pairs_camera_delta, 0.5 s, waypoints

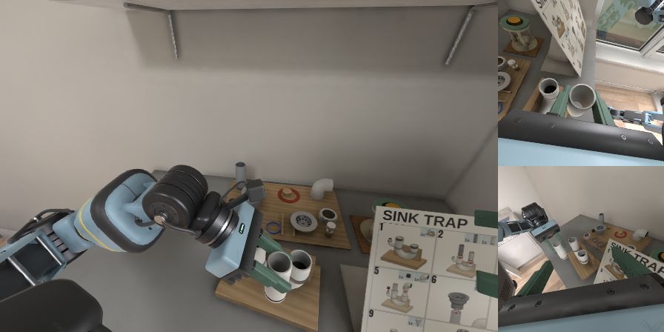R 275 92 236, -68 0 73, 68 -36 64, 110. L 56 172 340, 76 62 21, -21 53 -82, 38. Base. Camera 547, 0 -84 -55

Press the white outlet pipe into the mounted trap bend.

R: position x=-1 y=+0 z=+0 rotation rx=+0.0 ry=+0.0 rz=+0.1 | L: position x=+40 y=-28 z=+37 rotation rx=+0.1 ry=-0.1 rz=-0.1 grip=-10 | base forward=+0 left=+0 turn_left=+0.0
